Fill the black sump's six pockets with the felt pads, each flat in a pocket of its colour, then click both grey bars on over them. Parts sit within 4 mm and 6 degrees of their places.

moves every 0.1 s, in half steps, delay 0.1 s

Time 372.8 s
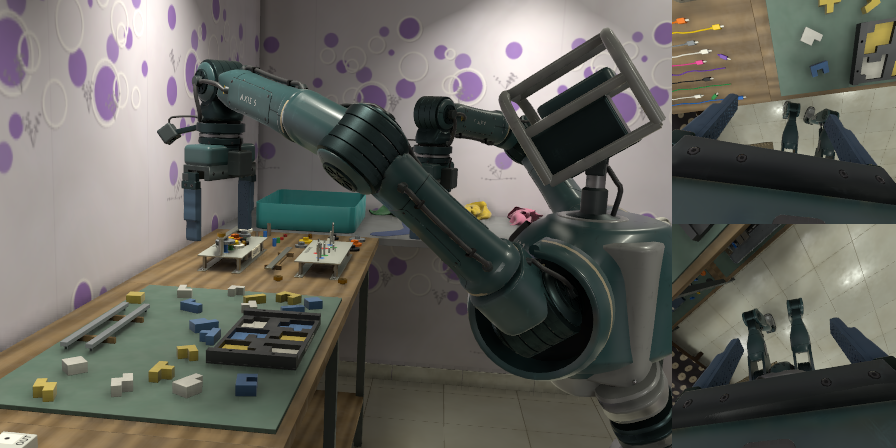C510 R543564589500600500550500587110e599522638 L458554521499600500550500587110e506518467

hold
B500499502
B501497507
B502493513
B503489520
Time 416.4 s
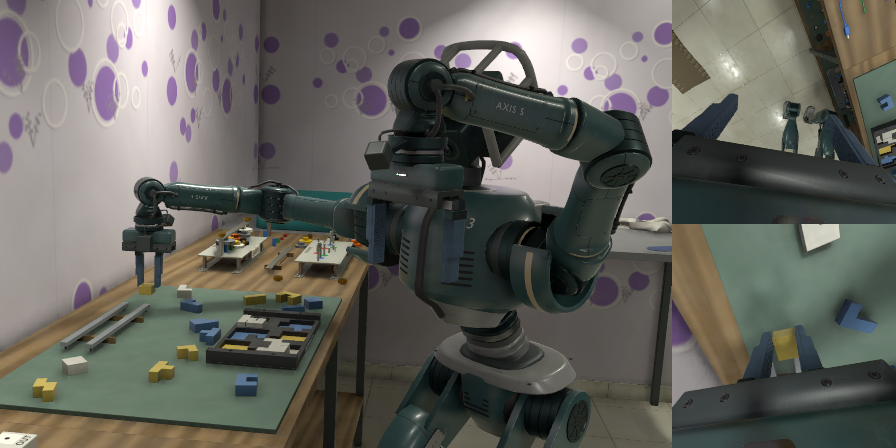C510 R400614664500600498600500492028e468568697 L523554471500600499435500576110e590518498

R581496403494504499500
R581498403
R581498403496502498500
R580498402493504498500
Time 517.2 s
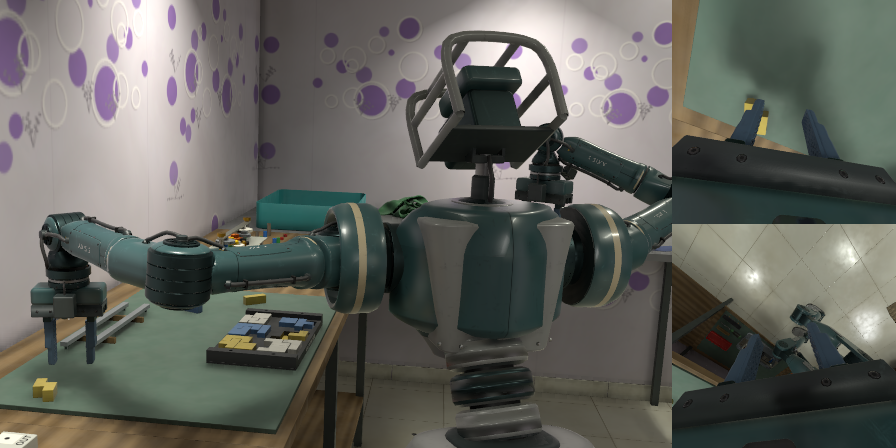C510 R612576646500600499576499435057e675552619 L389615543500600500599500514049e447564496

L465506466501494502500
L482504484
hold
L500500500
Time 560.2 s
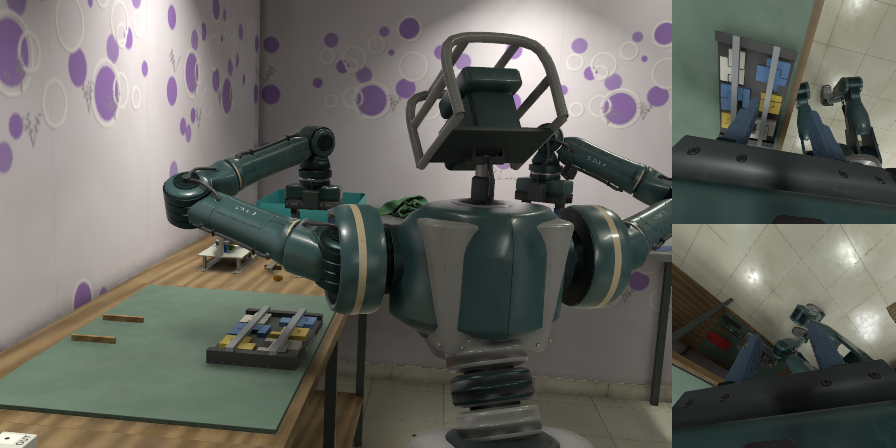C510 R612576646500600499576499435057e675552619 L490580627499600501599501484060e435551582

hold
hold
hold
hold
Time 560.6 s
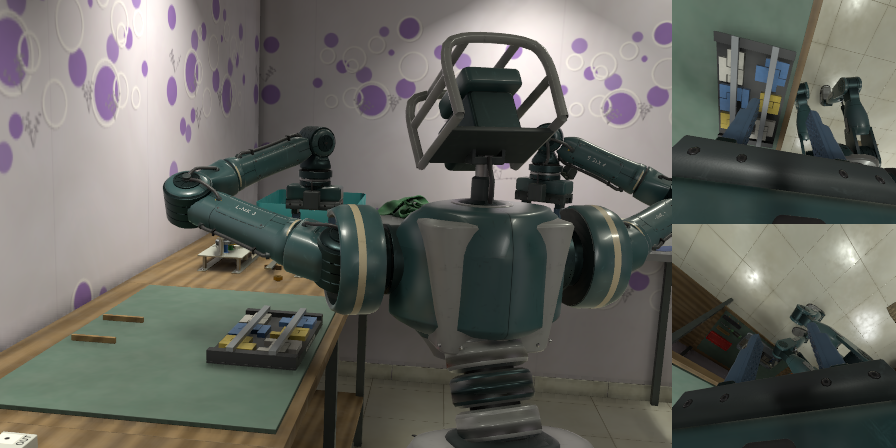C510 R612576646500600499576499435057e675552619 L490580627500600502599500484060e435551582

hold
hold
hold
hold
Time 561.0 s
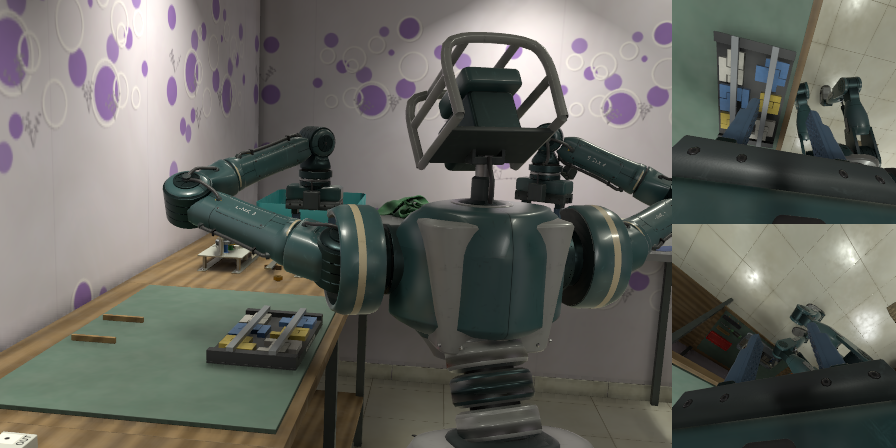C510 R612576646500600499576499435057e675552619 L490580627500600502599500484060e435551582

done
